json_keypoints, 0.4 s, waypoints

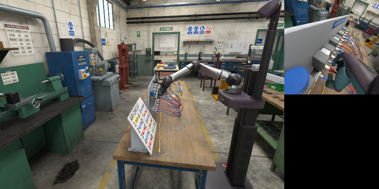R 696 -69 210, 28 3 -96, 9 -100 0, 15, tips 18 26 106, 18 68 108, 6 45 66, -10 41 58, -22 40 53. Base. Camera 632 1364 709, 14 -94 -31, -99 -15 -2
{"arm": {"points": [662.3, -72.2, 325.1, 694.8, -51.6, 210.1, 698.1, -86.5, 210.1], "thumb": [17.7, 26.2, 105.9], "index": [17.5, 67.8, 107.8], "middle": [6.1, 44.6, 66.2], "ring": [-10.0, 41.4, 58.3], "little": [-21.9, 40.2, 53.3]}, "base": [0.0, 0.0, 0.000]}

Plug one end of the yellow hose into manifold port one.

{"arm": {"points": [615.3, -51.0, 359.2, 648.0, -30.7, 244.2, 651.3, -64.8, 244.2], "thumb": [17.8, 25.9, 105.9], "index": [17.1, 68.0, 107.0], "middle": [6.1, 43.6, 73.2], "ring": [-10.0, 42.1, 64.5], "little": [-21.4, 39.4, 59.3]}, "base": [0.1, -0.1, 0.000]}
